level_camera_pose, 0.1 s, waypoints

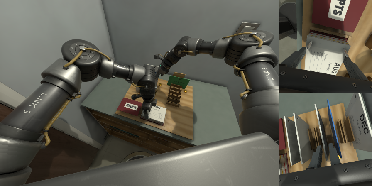R 123 486 559, -41 90 15, 34 0 94, 20. L 66 551 302, 12 99 -4, 34 0 94, 104. Base. Camera 612, 0 78 63, 100 0 0
R531621390459590515534500594020 L517638325512599496534500594104 B500500500

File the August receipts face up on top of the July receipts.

R531621390458590515534500594000 L516638325513599497534499594110
